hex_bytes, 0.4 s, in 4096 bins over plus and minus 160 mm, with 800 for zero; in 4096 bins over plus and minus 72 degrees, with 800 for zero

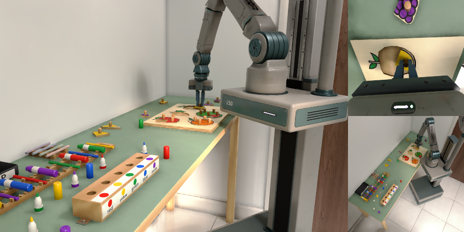R 132 335 1622, 0 100 0, 95 0 -31, 11. Base. Camera 369, 0 24 97, 100 -1 0

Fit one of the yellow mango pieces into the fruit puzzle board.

804822819800800800FFC800800800
